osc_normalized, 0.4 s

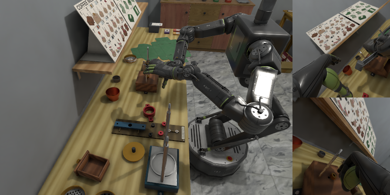R 576 -1 116, 47 -28 -83, 72 -43 55, 0, tips 21 44 80, 18 47 124, 6 44 74, -10 40 66, -22 39 60. L 513 214 219, 44 -24 -87, -77 41 -50, 96, tips 15 12 123, 21 -106 124, 4 -106 125, -13 -107 122, -28 -104 102. Base. Camera 455 977 760, 11 -74 -66, -99 -14 0

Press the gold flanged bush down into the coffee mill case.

[-0.012, 0.011, -0.126, -0.006, -0.019, -0.006, 1.00, 0.000, 0.000, 0.000, 0.000, 0.000, 0.000, 0.000, 0.000, 0.000, 0.000, 0.000, 0.000, 0.000, 0.000, 0.000, 0.000, 0.000, 0.000, 0.000, 0.000, 0.000, -1.00, 0.000, 0.000, 0.000, 0.000, 0.000, 0.000, 0.000, 0.000, 0.000, 0.000, 0.000, 0.000, 0.000, 0.000, 0.000, 0.000, 0.000, 0.000]
